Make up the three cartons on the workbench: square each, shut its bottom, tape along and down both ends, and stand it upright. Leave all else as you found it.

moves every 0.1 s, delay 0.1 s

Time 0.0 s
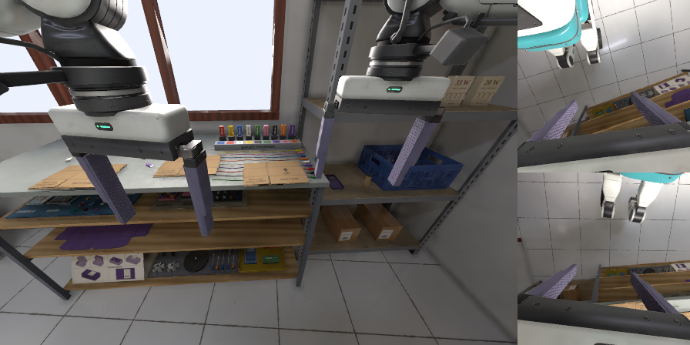C532 R546547319500600500402500518128e592493261 L463552296500600500402500518128e391497275 E510532

hold
R500498500 L500498500
R500492500e500492500 L500492500e500492500
R500484500e500484500 L500484500e500484500
R500478500e500479500 L500478500e500479500
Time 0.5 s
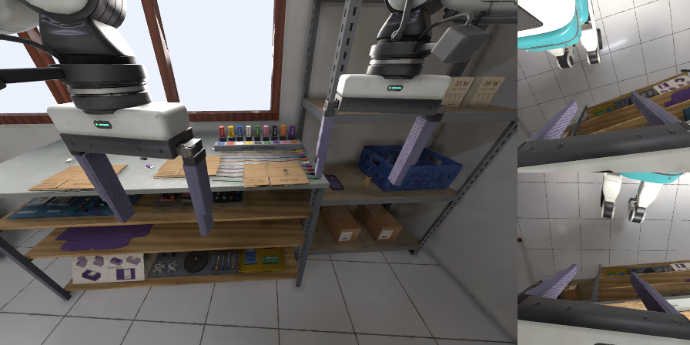C532 R546546319500600500402500518128e592494261 L463552296500600500402500518128e391498275 E510532

R500474500e499478500 L500474500e501478500
R500475500e499478500 L500475500e501478500
R500479500e500479500 L500478500e500479500
R500481500e500479500 L500481500e500479500
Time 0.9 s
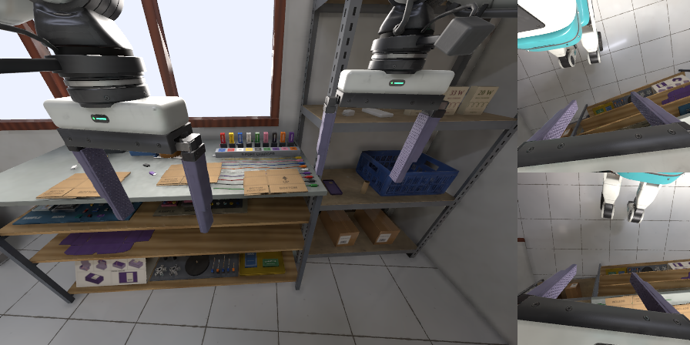C532 R546545319500600500402500518128e591494261 L463550296500600500402500518128e392498275 E510532

R500480500e500479500 L500480500e500479500
R500479500e500479500 L500480500e500479500
R500480500e500479500 L500480500e500479500
R500480500e500480500 L500480500e500479500
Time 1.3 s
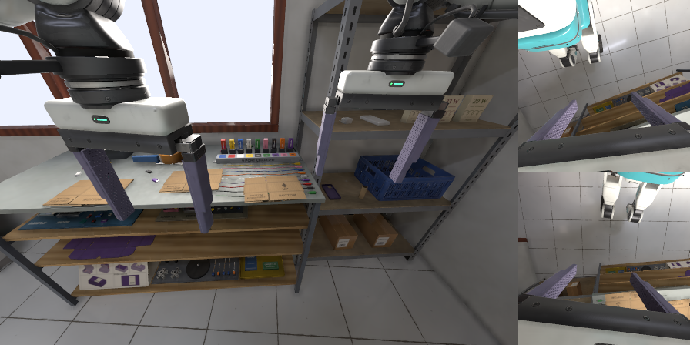C532 R546545319500600500402500518128e591494261 L463551296500600500402500518128e392498275 E510532

R500483500e501481500 L500483500e499481500
R500489500e502485500 L500489500e499485501
hold
hold
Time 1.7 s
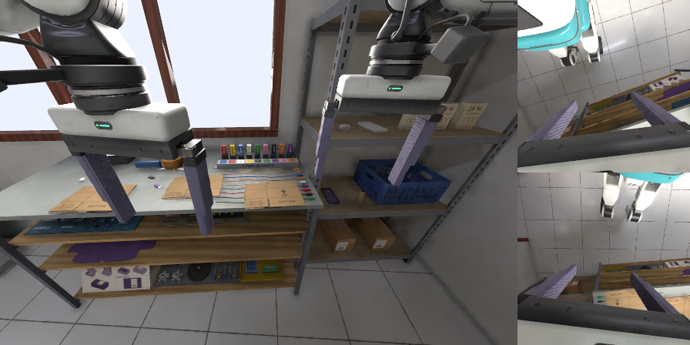C532 R546547319500600500402500518128e592494261 L463552296500600500402500518128e391498275 E510532

hold
hold
R504505497500514500500
R508511495499528500500
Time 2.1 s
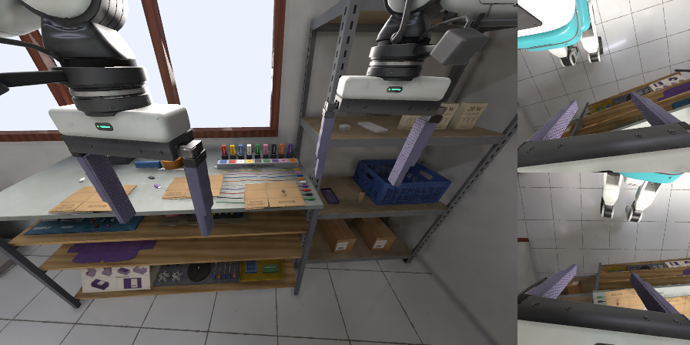C532 R546547319500600500402500520128e592493261 L463552296500600500402500518128e391497275 E510532

R510514495498533500500
R510514495498533500500e506497493
R510514494499533499500e506495491
R510513494499533499500e506497492
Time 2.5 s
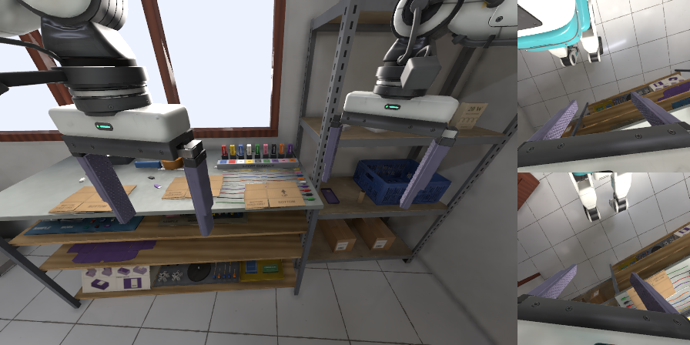C532 R550552317500600498420501560128e595493258 L463552296500600500402500518128e391497275 E510532

R509513494499533500500e506498493
R509513495499533500500e506498492
R509514494499533500500e506498493
R509514494499533500500e506498493
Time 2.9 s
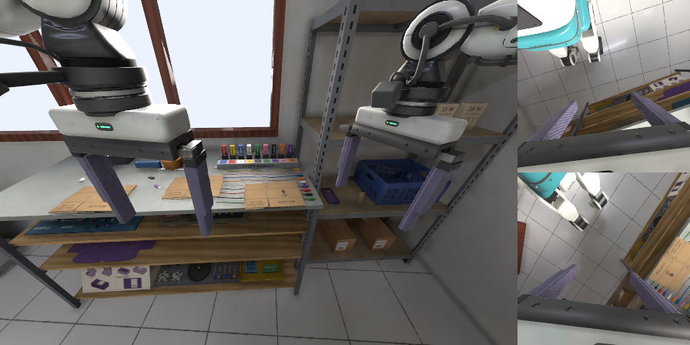C532 R555559314499600496464503593128e598492255 L463552296500600500402500518128e391497275 E510532

R510513495499534500500e506499493
R510514495498533500500e510506496
R510514494498533499500e512509497
R509513495499533499500e514511497
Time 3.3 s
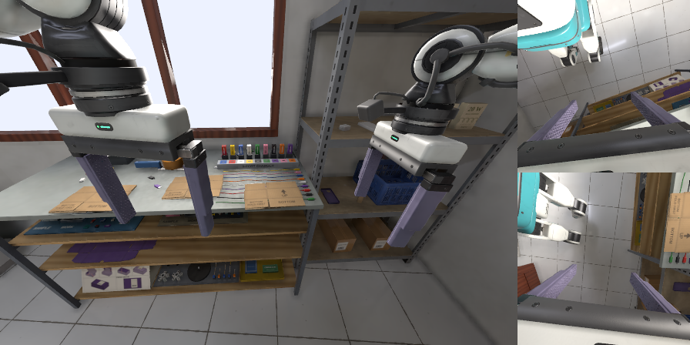C532 R559565312497600495508505600128e601492252 L463552296500600500402500518128e391497275 E510532

R509513495499533500500
R510514495499533500500e512507495
R510514494499533500500e512508495
R508513495499531500500e511510496
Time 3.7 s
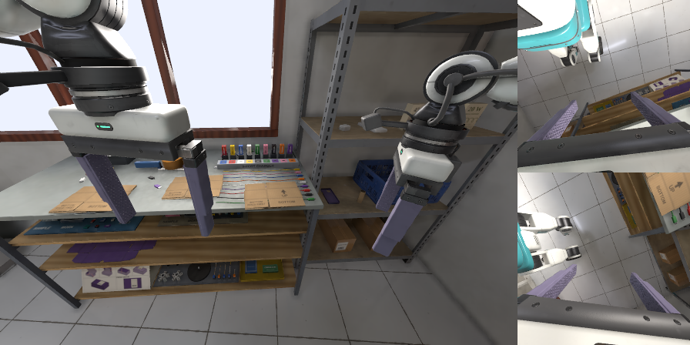C532 R563572309495600495560506580128e607496250 L463552296500600500402500518128e391498275 E510532

R505508497499520500500e507507498
Re502503500
hold
hold
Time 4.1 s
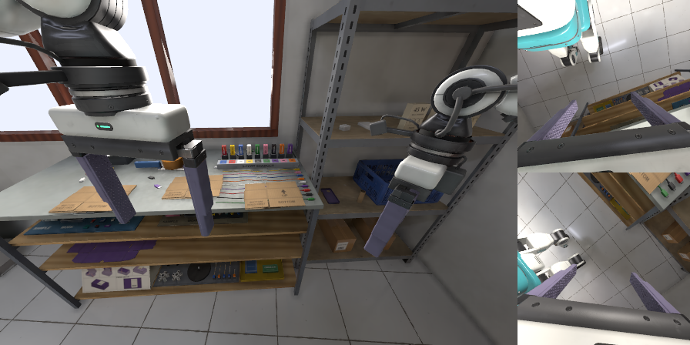C532 R565574308494600496577507563128e610499249 L463552296500600500402500518128e391497275 E510532

hold
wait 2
L501501503501500500500
L502502507503501499500
L504502511504501499500
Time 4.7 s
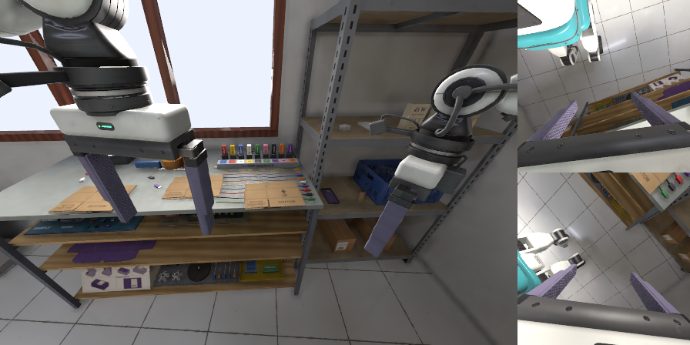C532 R565574308494600496577507564128e610499249 L463553297500600501402500518128e391497275 E510532

L505503515506502499500
L507504520508503499500
L509504525510504498500e502498501
L511503530512504498500
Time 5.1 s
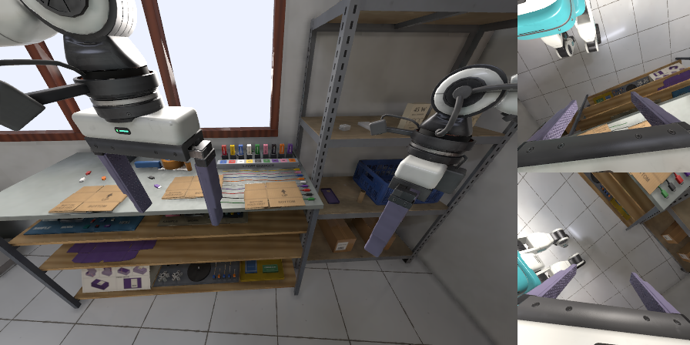C532 R565574308494600496577507564128e610499249 L465554304502599511402500522128e392498277 E510532

L512502533514505498500
L514501537515507498500
L516499539517509498500e503500503
L518496541519510498500e504499502
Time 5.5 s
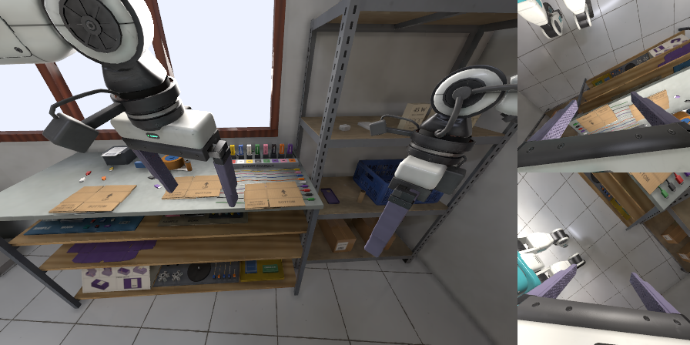C532 R565574308494600496577507564128e610499249 L470555317506596528404498529128e394498278 E510532

L520493542521512499500e504500504
L523490543522514500500e505501506
L526486541523516500500e505502506
L530483538524518501500e505502506
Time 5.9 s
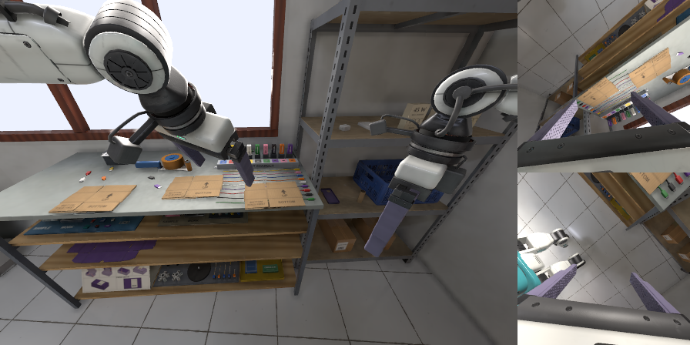C532 R565574308494600496577507564128e610499249 L480552337516581556412486546128e396498280 E510532

L534480534525521502500e506502506
L538479528526523504500e506503507
L542477520527524505500e506503507
L545477511528526506500e506503507
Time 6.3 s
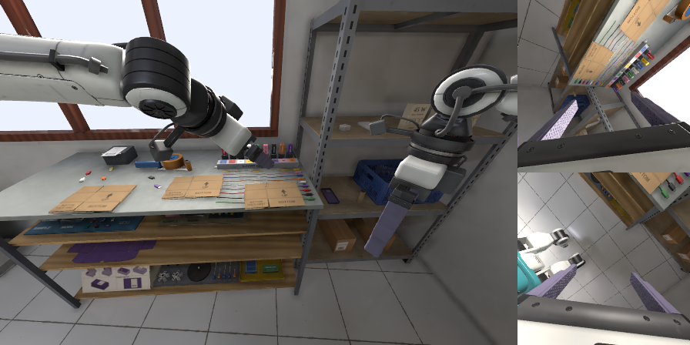C532 R565574308494600496577507564128e610499249 L496543351534558574431462562128e399498283 E510532

L547478502528527506500e506504508
L548479494528528507500e505505508
L548481485527529507500e505506507
L546483477527529507500e503507507
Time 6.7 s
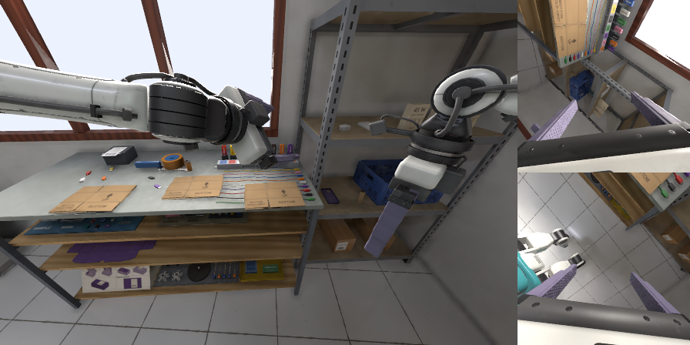C532 R565574308494600496577507564128e610499249 L514535352557535575458434562128e403500287 E510532

L542486471527529508500e502507507
L537492465526529508500e502508507
L532498461525528509500e501508506
L527504458525527510500e502508506
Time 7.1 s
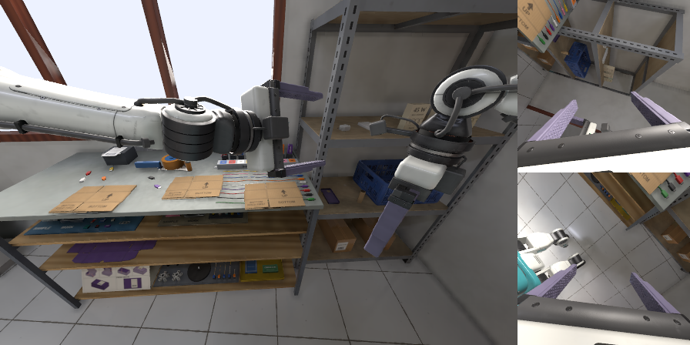C532 R565574308494600496577507564128e610499249 L532529340582517554491409542128e404502290 E510532

L523508457524527510500e502508506
L517514458523526511500e502508506
L510519462522524513500
L503525468522523514500
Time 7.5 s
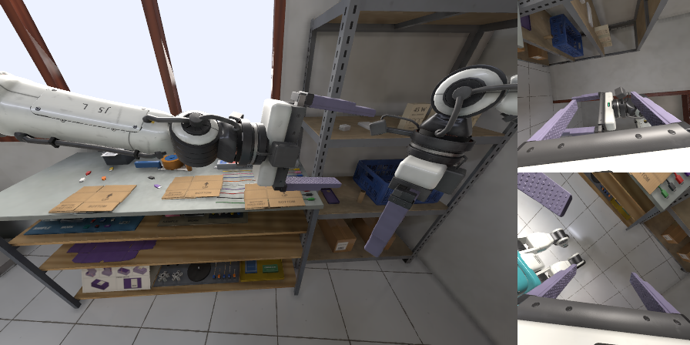C532 R565574308494600496577507564128e610499249 L542533321596517524517402505128e406504292 E510532

L498530474521521515500e501508505
L493534482521518516500e503507505
L489538490521515518500e503505504
L485538498520513518500e503505504
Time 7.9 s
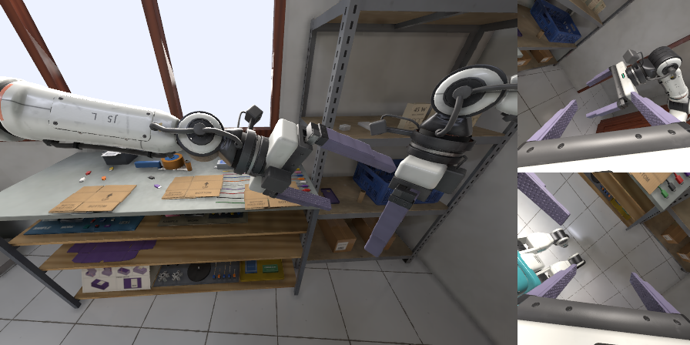C532 R565574308494600496577507564128e610499249 L541548309592539501536415461128e406507294 E510532

L482537506519511518500e502505504
L480535512518509518500e502504504
L479532517518507517500e503503503
L479528520517505516500e502503502
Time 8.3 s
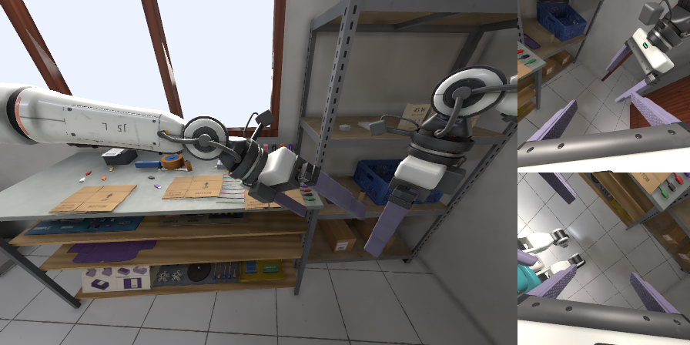C532 R565574308494600496577507564128e610499249 L534562311581559501546438436128e407509295 E510532

L478524523516504515500e502503502
L478520525515502514500e502502502
L479516525513501513500e502502502
L481513524512500512500e503502502
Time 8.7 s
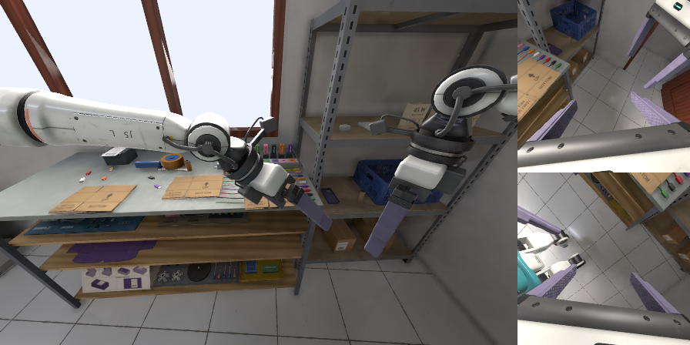C532 R565574308494600496577507564128e610499249 L523574323564575515553470421128e408511296 E510532

L483509522511500511500e503502502
L485506520510500509500e503502502
L487504517508499507500e501501501
L490503514506499506500e501500501
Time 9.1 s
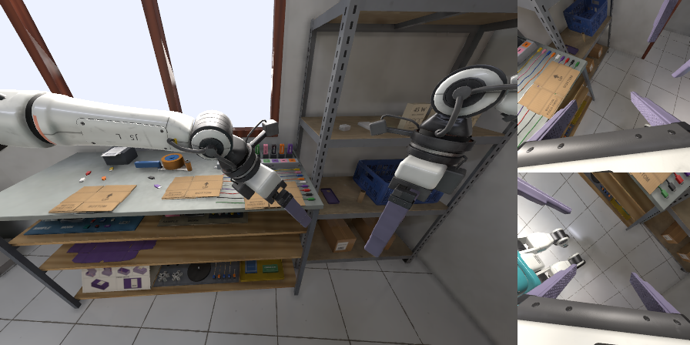C532 R565574308494600496577507564128e610499249 L516577332552581527556492417128e408512297 E510532

L493502511505499504500e501501501
L495501507503500503500
L497501503
hold
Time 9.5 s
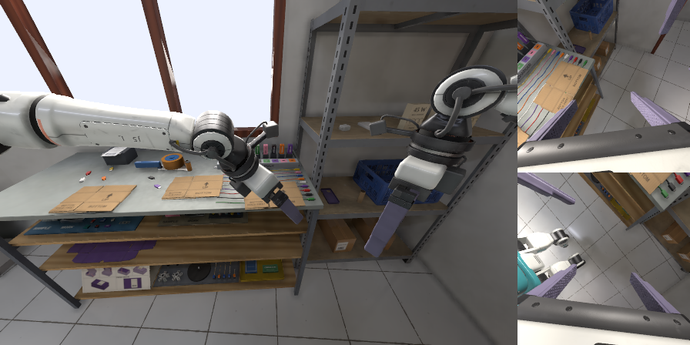C532 R565574308494600496577507564128e610499249 L513578336547582532557500418128e409512298 E510532

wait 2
E507500
E530500
E561499
E590499
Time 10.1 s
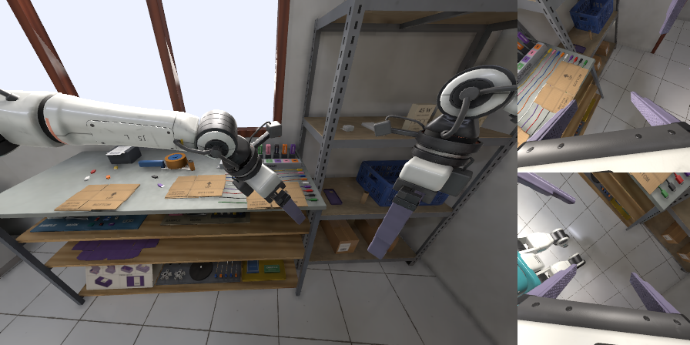C532 R568574306494600496579507561128e611499245 L517578336548582530554500416128e411512301 E512532

E604499
E597499
E570500
hold
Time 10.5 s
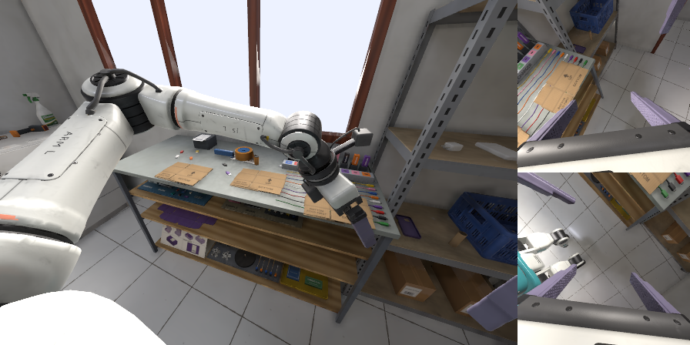C531 R594574273493600498597507525128e609499200 L559578320556582509516500401128e448512329 E535532

hold
hold
hold
hold
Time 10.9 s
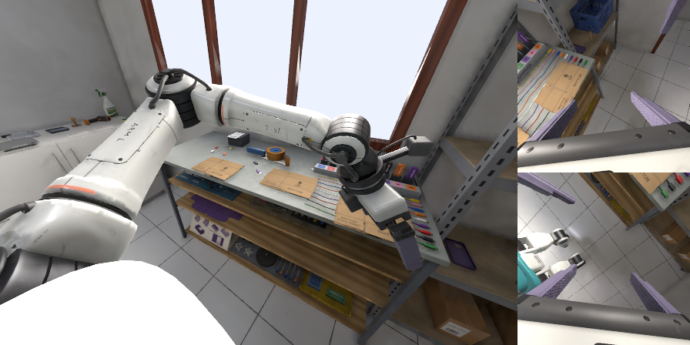C531 R599574260493600499599507512128e605499186 L570578311557582502503500400128e462512335 E543532

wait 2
B504500501
B513500504
B525500508
B537500511
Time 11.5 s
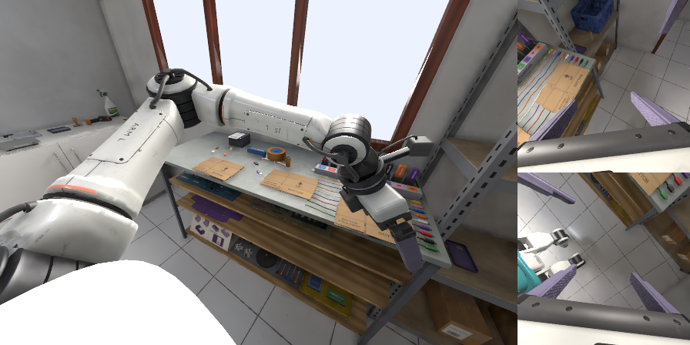C531 R599574260493600500599507512128e605499186 L571578311557582502503500400128e462513335 E543532

B548501514
B556501517
B561501518
B563501519
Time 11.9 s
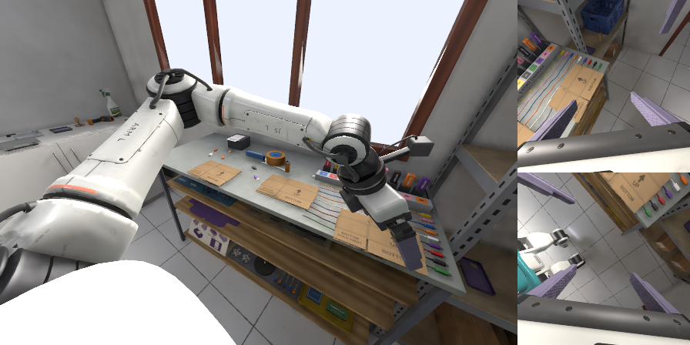C531 R599574260493600500599507512128e605499185 L571578311557582502503500400128e462512335 E543532

B563501519
B560501518
B555501517
B547501515
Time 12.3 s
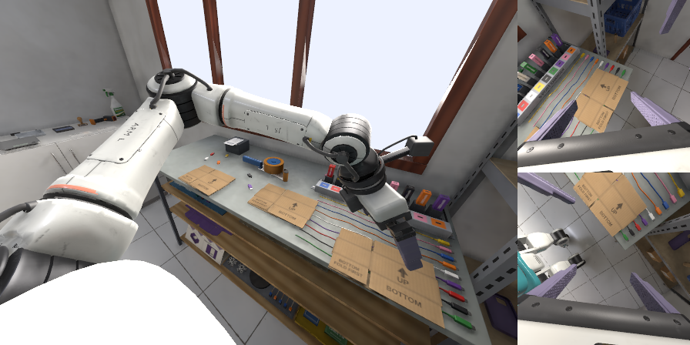C531 R599574259493600499599507512128e605499185 L571578311557582501503500400128e462512335 E543532

B538501511
B526500508
B514500504
B503500504
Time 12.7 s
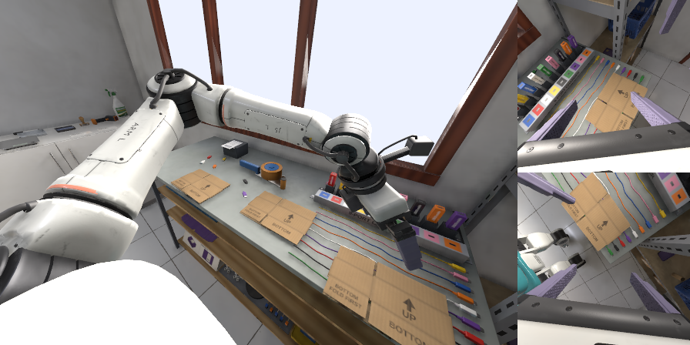C532 R599574259493600499599507512128e604499185 L571578311557582501503499400128e462512334 E543532

B499500510
B499500521
L500500501 B500500533
L499500502500499500500 B501500544
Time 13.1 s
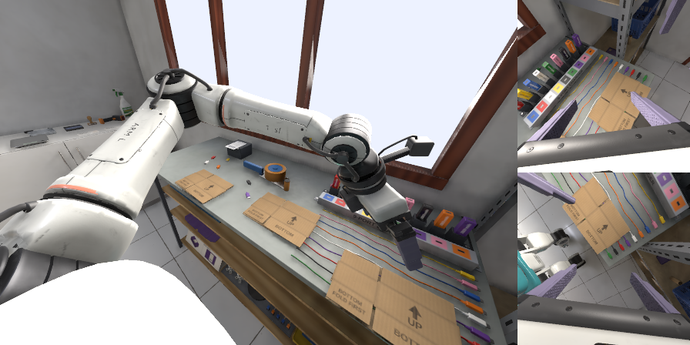C531 R599574260493600499599507512128e605499187 L571578311557582502503500400128e461513335 E543532

R499500501 B501500553
B500500561
B500500567
B500500572
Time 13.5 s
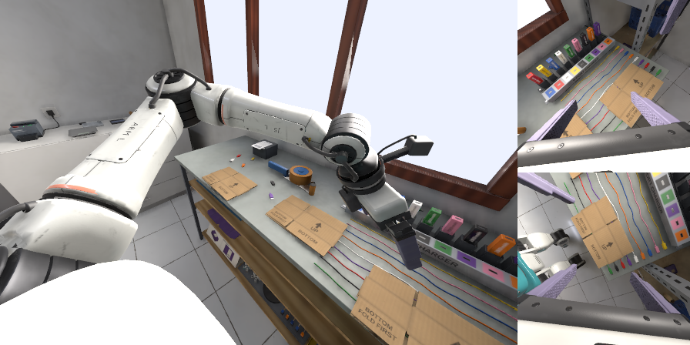C531 R599574260493600499599507512128e605499188 L570578311557582502504500400128e458512334 E543532

R500500501 B500500576
B500500578
L499500500 B500500578
B500500576
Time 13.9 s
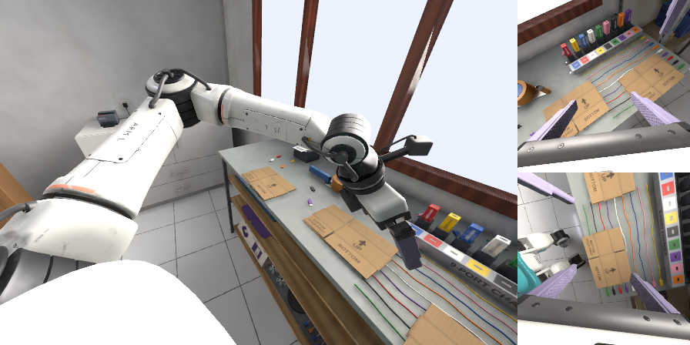C531 R599574260493600499599507512128e605499186 L570578311557582502504500400128e462512335 E543532

L500500500 B500500572
B500500567
B500500560
R500500499 B500500552
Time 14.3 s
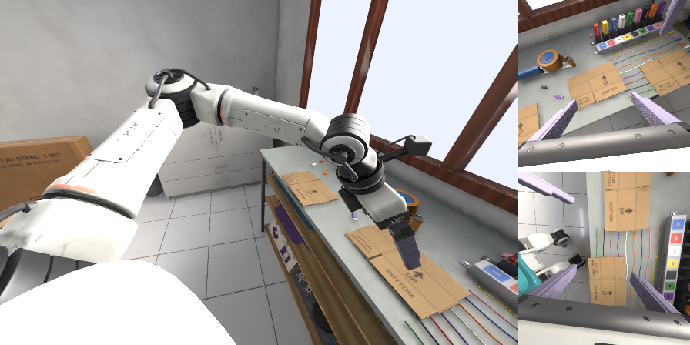C531 R599574260493600499599507512128e605499189 L570578311557582502504500400128e458512334 E543532

B500500543
L501500499 B500500533
B500500522
R501500499 B500500511
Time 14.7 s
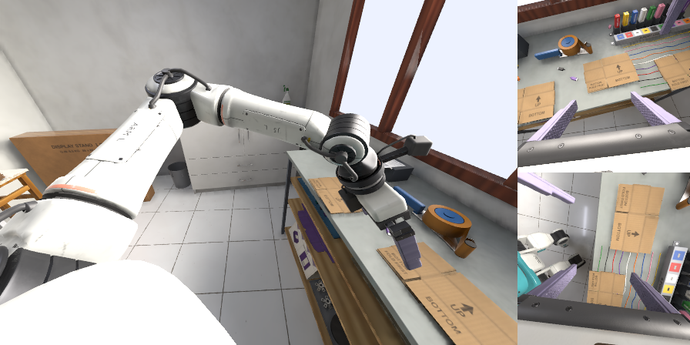C531 R599574260493600499599507512128e605499186 L570578311557582502504500400128e462512335 E543532

L501500499
hold
hold
hold
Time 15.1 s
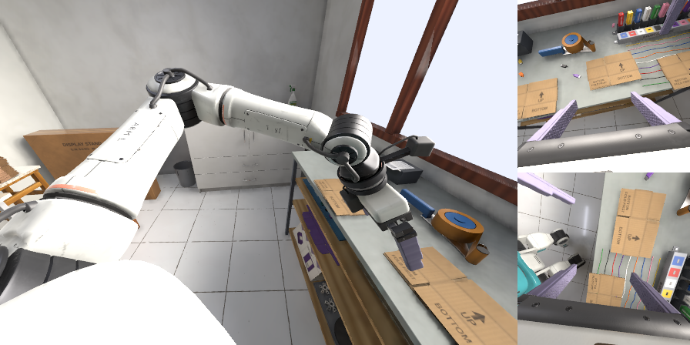C531 R599574260493600499599507512128e605499185 L571578311557582502504500400128e462512335 E543532

hold
E489501
E464504
E430509
E398513
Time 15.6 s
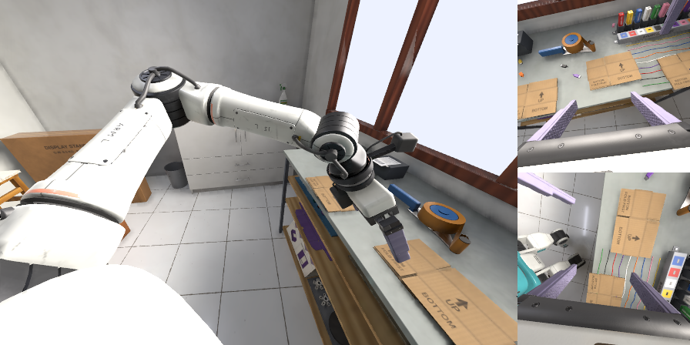C532 R596574268493600499598507520128e608499194 L563578316557582507512500401128e453512331 E538532

E376516
E370516
E380515
E405512
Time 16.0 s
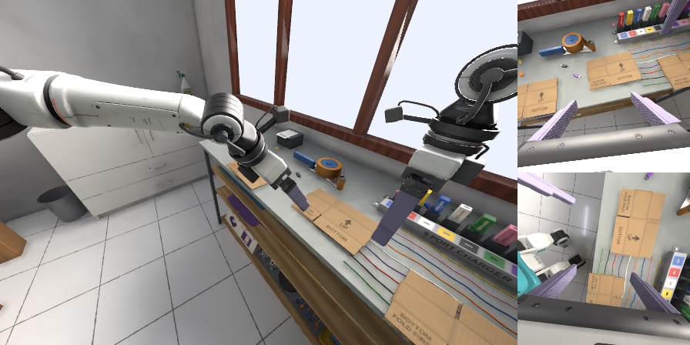C536 R563573311494600496575507566128e609497252 L510576337546582534559500420128e407510296 E509536

E440508
hold
hold
hold
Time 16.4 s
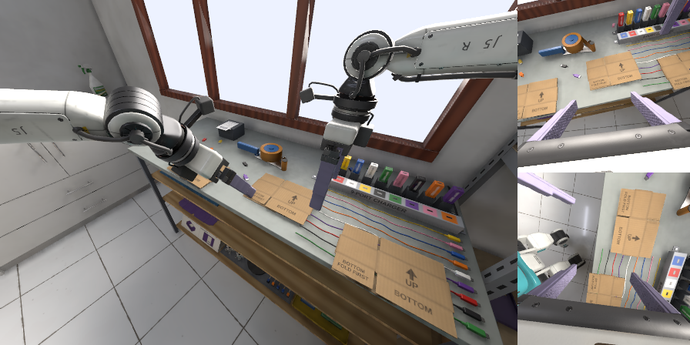C538 R538572325496600494555507583128e599496281 L481575337536582545579500438128e392510269 E494538

hold
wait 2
R510505493500500500460 L519505511499499501460
R517509487500500500460e522514493 L539510523498497502460
R514507490500500500460e518514496 L549513527497497502460
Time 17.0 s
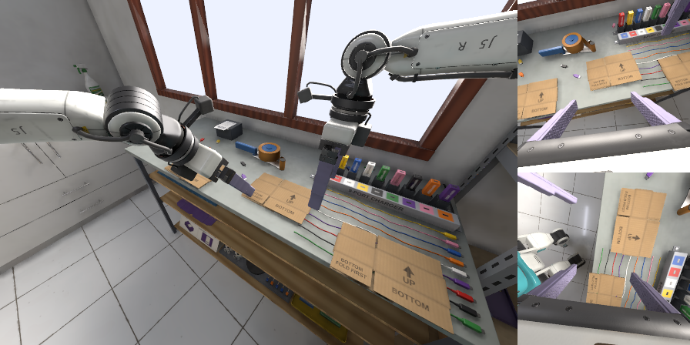C538 R539572324496600494555507584128e600497281 L483576338535582545579500439128e396510271 E493538

R506503497500500500460 L547512527497497502460
R499500499500500500460 L543513526498497501474
R499500500500500500460 L542515525499497501500
R501500500500500500476 L539520521499498501500
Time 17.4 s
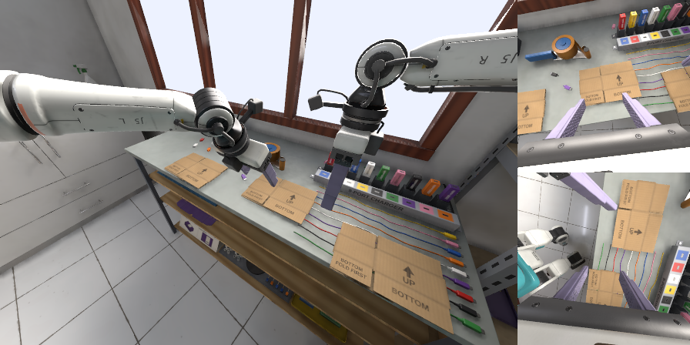C538 R543574321496600495555507584064e605501280 L503582350530586542582499443088e418512284 E493538

L532526518499499501500
L524534514
L519538511
L515537509
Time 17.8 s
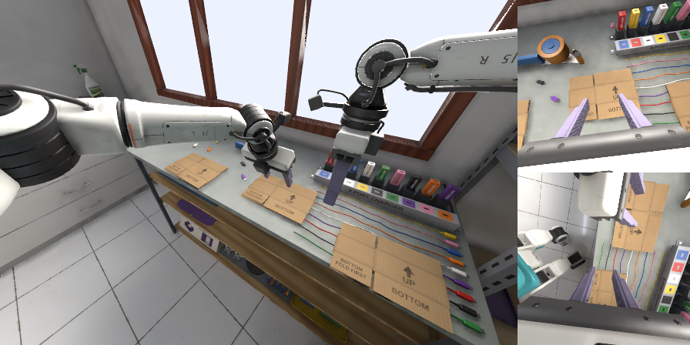C538 R543574321496600495555507584040e605501279 L515591357527587541583500445070e436521290 E493538

L512533507
L508523505
L504513503
L502505501
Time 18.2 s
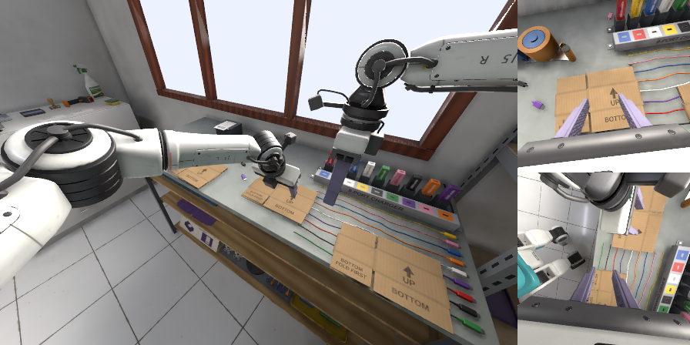C538 R543574321496600495555507584040e605500279 L522607361528587541583500445070e443530292 E493538

hold
hold
hold
L500509500500499500500
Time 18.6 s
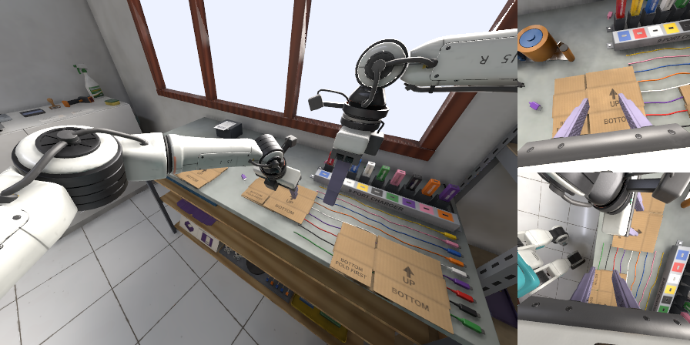C538 R543574321496600495555507584040e605501279 L522608361528587541583500445070e444531292 E493538

L501519500
L502519500
R498501503499500500500 L501514500
R488507518496500502500
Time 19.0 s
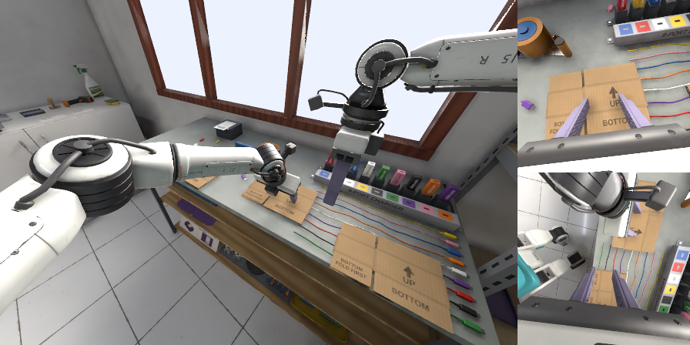C538 R543574321496600495555507583040e605500279 L523615361527587542584500445070e445534292 E493538

R476514534493500504500 L499505497e500498500
R471518543492500505500 L493505489e491491500
R472518542493500505500 L487505478
R476522537494500505500 L483505472
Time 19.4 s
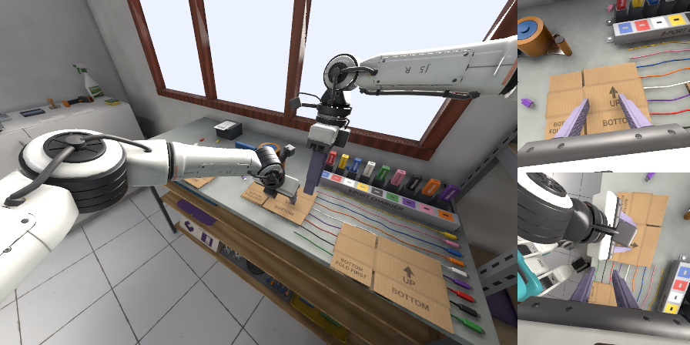C538 R534579334491599485554517582040e593505290 L522614360528586543584500445070e444532292 E493538

R481528533495500504500 L483505472
R486538532499501504500 L492505467
R495547520 L489505471
R502544514 L489505475
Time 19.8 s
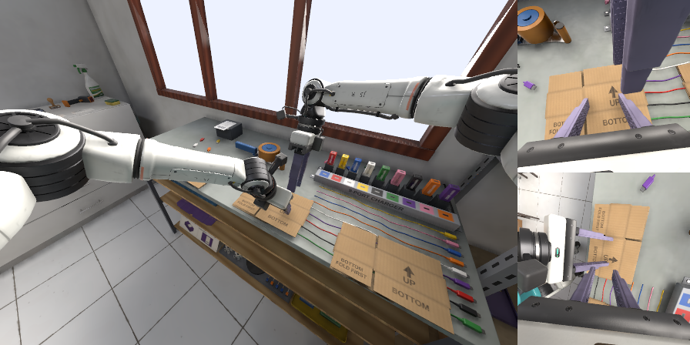C538 R526591347486596476552528581040e578517302 L516614349528586543584500445070e434526291 E493538

R503540510501501500500e494519505 L490505477
R503530506 L493505480
R502517503 L495505482
R502507502 L497505487
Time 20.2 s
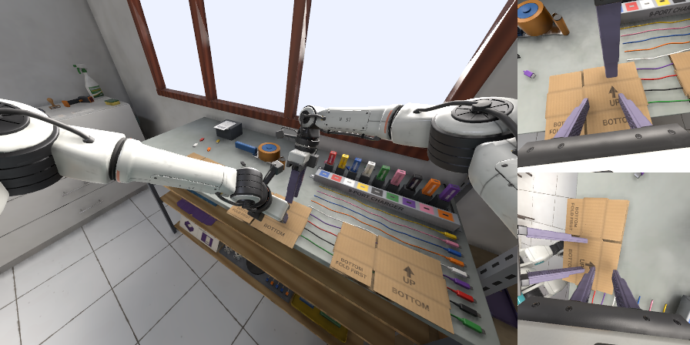C538 R527608352485596476553528580040e574526304 L512614340528586543584500445070e429523290 E493538

hold
hold
hold
R500507502
